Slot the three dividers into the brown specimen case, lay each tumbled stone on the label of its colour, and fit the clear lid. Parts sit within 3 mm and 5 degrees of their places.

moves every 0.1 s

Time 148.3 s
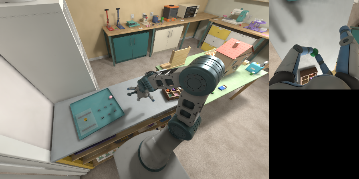C549 R512656377496591541543464583017t500483658i607500650m500519658r393500650e546548309 E475549

R552500515502505495500
R552501514500505495500
R552502515499505496500
R553503515496505498500
R553504515493505499500
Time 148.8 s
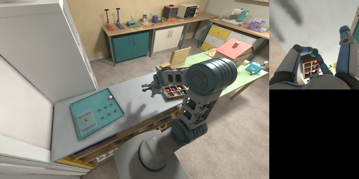C549 R540657385505592538548464580017t500483658i607500650m500519658r393500650e552548309 E475549

R552505516490504501500e514508516
R552507516488504502500
R553509516486504503500
R551510517485503503500
R549513516485503503500
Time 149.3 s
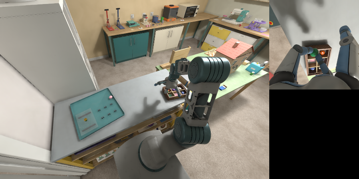C549 R568662393502599513554488583017t500483658i607500650m500519658r393500650e561555323 E475549

R545516513486503503500
R530517510490502502500
R516515506495501500500
R505510502
R502506500
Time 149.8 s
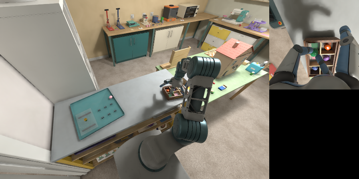C549 R580669396500600500556500583017t500483658i607500650m500519658r393500650e567563337 E475549

hold
hold
hold
hold
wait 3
R500505500499500500500
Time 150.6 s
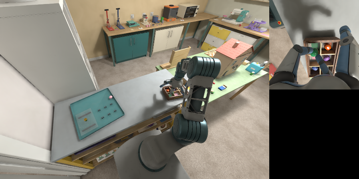C549 R580669396500600501556499583017t500483658i607500650m500519658r393500650e567563337 E475549

R500509500
R499513500
R499515499
R500515499
R500512500
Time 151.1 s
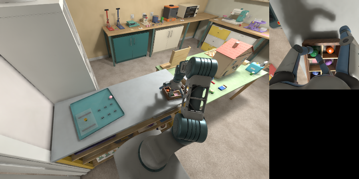C549 R580676396500600500556500583017t500483658i607500650m500519658r393500650e568566341 E475549

R500508500
R500504500
R500502500
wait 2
Rt500503499m500494497
Rt500501500m500498499
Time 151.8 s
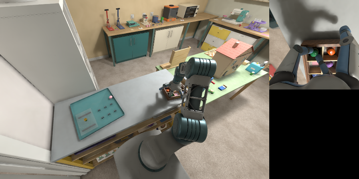C549 R580679396500600500556500583017t500483658i607500650m500519658r393500650e568567342 E475549

Rt500499500m500501500
Rt500496500m500503500
hold
hold
hold
Rt500496501m500504501
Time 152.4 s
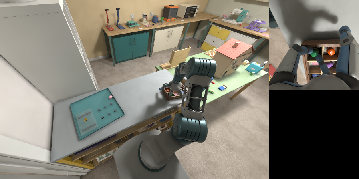C549 R580679396500600500556500583019t500482657i607500650m500520657r393500650e568567342 E475549

R499499500
Rt500495502m500505501
R499498500t500495502
R500494500t500495502
R500489500t500495502m500504502e501498492
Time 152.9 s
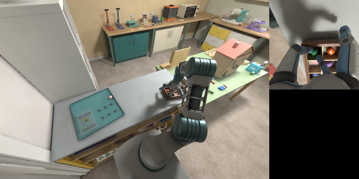C549 R580677396500600500556500583025t500479657i607500650m500523657r393500650e568567341 E475549

R500483500m500500501
R500479499m500498500
R500486500t500501499i508500495r492500495
R500495500t500502499i511500492m500498499r489500492
Rt500502499i513500490r488500491
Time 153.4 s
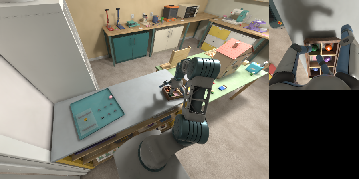C549 R580670396500600500556500583026t500477658i613500647m500523658r387500647e568564338 E475549

Ri510500492r490500492
R497499500501499500500t500495500m500505500
R487495500505496499500t500491500m500509500r495500496
R475490499509491498500t500492500i502500498m500508500
R461485497514486496500
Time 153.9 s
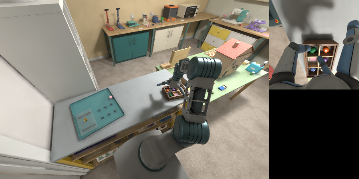C549 R574668396502600507550493586039t500471658i623500639m500529658r376500638e565561333 E475549

R452482497517483494500
R447481496518482493500
R447482497517482493500i501500500
R446484497514482493500
R445487498510481493500
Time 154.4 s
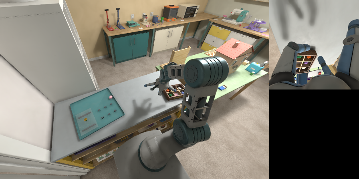C549 R547658395506592538517461591042t500469658i624500638m500531658r376500638e553551317 E475549

R444492498507480493500
R445495498504480494500
R445498499502479495500
R444499499501479496500e482504506
R443500499500479497500
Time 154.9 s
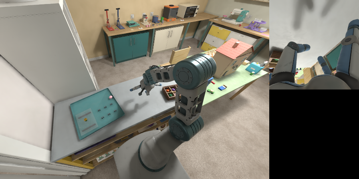C549 R517656394499589547478454586042t500469658i624500638m500531658r376500638e543551317 E475549

R444500498500479497500
R444501499500479496500
R445502499500479496500
R445503499498480495500
R445505500496481494500
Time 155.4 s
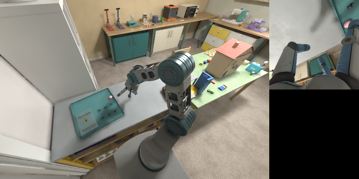C549 R486656394489590543443459571042t500469658i624500638m500531658r376500638e531553324 E475549

R444509500492482493500
R444511500489483492500
R445514501486484491500e454522532
R446517501483485491500e450527536
R450521501483486491500e448530536
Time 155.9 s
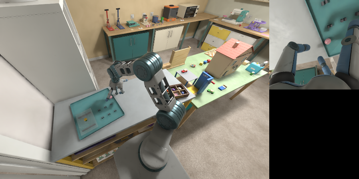C549 R457663393494598518419484556042t500469658i624500638m500531658r376500638e507563340 E475549

R454522501484487493500e453534533
R469520500489491496500e466527524
R485517501495496498500
R494511500498499500500
R497507500
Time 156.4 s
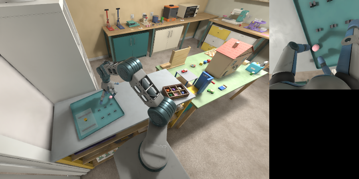C549 R443673393501600500411501545042t500469658i624500638m500531658r376500638e491574351 E475549

hold
hold
hold
hold
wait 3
R499507499500501500500t500506500m500495500
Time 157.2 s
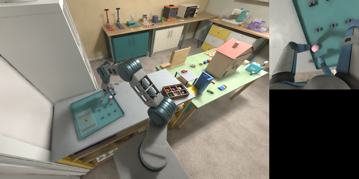C549 R442674393500600500411500546042t500469658i624500638m500531658r376500638e491575352 E475549

R498513498500502500500
R497516499500503500500t500506500m500495500
R498515499t500506500m500495500
R499511500500501500500t500506500m500495500
R500506500t500506500m500495500
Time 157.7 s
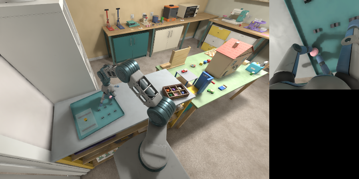C549 R441681392500600500413501549024t500480658i624500638m500523658r376500638e488578353 E475549

R500502500t500506500m500495500
Rt500506500m500495500
Rt500502499m500498499
Rt500504497i498500502m500493496r503500502
Ri501500499m500492496r499500499
Rm500493497r499500499
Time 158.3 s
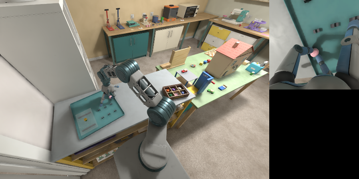C549 R441682392500600500413500549018t500483657i623500639m500520657r377500639e488578353 E475549

R500500500i501500499r499500499
Rt500503499i501500499r499500499
Ri501500499
hold
hold
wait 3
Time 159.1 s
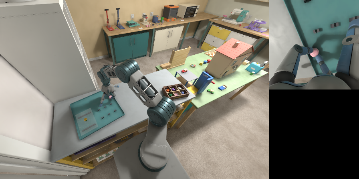C549 R441682392500600500413500549019t500482658i625500637m500520657r375500637e488578353 E475549

R500497500
R500493500
R500486500
R501478500
R505466500502500501500
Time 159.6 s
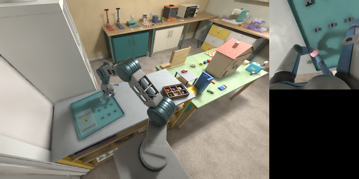C549 R442674392500600500413500548019t500482658i625500637m500520657r375500637e489575352 E475549

R512457500504500501500
R528462500509499502500
R543474500514498504500
R552484500516497505500
R554489501517497504500e551481467
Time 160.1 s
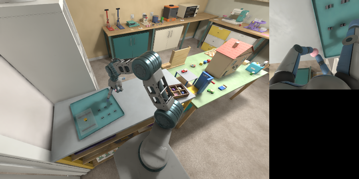C549 R461659393493597522412483544019t500482658i625500637m500520657r375500637e509560339 E475549

R554493501516497503500e547484469
R554494500515498503500e543484471
R554495501512498501500e537488476
R554496502509498498500
R554497502506499496500
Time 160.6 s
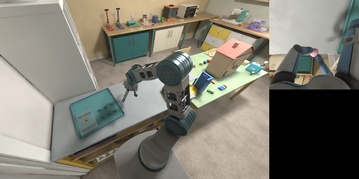C549 R490656395490589544410473534019t500482658i625500637m500520657r375500637e531553324 E475549

R554499502504499495500
R553500503502499493500
R554500503500499492500
R553500503500499492500
R554500502500500492500
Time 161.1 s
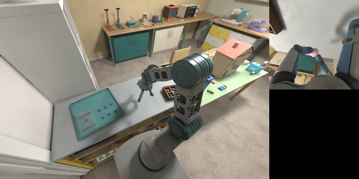C549 R520656396500589546407483532019t500482658i625500637m500520657r375500637e543551318 E475549

R554500502500500492500
R553500503500499493500
R553501503499499494500
R554501502497499494500
R553502503494499496500
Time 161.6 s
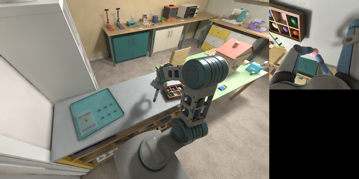C549 R549656397509590543405496530019t500482658i625500637m500520657r375500637e552550316 E475549

R553504504492499498500e519507506
R554506504489498500500e522510512
R555507503486498502500e523512520
R554509504484498503500e524515527
R552511505483498504500
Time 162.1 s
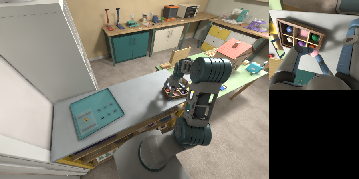C549 R578660398506598520403500526019t500482658i625500637m500520657r375500637e563556324 E475549

R551513504483499504500
R546515504485499504500
R530516503490499502500
R515515501495500501500
R505511501
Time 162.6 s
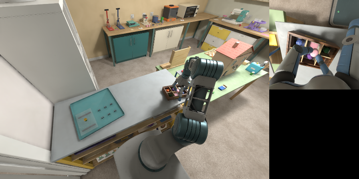C549 R595668399500600500403500525019t500482658i625500637m500520657r375500637e574567340 E475549

R502506500
R501502500
hold
hold
R500500500500499500500
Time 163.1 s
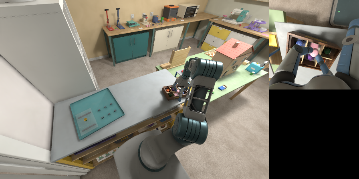C549 R595669399500600501403500525019t500482658i625500637m500520657r375500637e574568340 E475549

hold
hold
hold
R500504500
R500509500499500500500
R500514500
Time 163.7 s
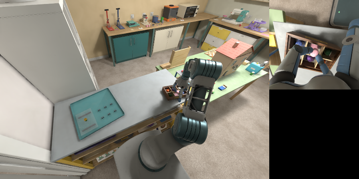C549 R595672399500600500403500524019t500482658i625500637m500520657r375500637e574569341 E475549

R501516500
R501515500
R500512500
R499508500
R499505500
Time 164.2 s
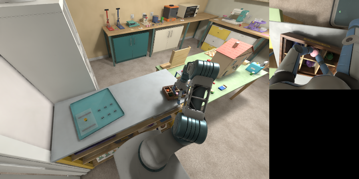C549 R595679399500600499403500524019t500482658i625500637m500520657r375500637e575572344 E475549

hold
R500500500
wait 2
Rt500502499m500497499
Rt500499500m500499500
Rt500498500m500502500
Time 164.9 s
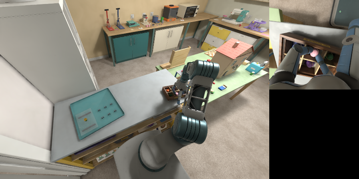C549 R595679399500600500403500524019t500482658i625500637m500520658r375500637e575572344 E475549

Rt500498500m500502500
hold
R500500500500499500500
Rm500502500
Rt500498500m500503500
R500499500t500498501
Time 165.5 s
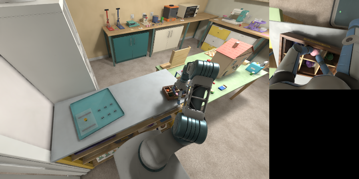C549 R595679399500600500403500523020t500481657i625500637m500521657r375500637e575572344 E475549

Rt500497501m500503501
R500496500m500503501
R500492500
R500486499t500498500m500500501
R500480500t500499500i499500501m500498500
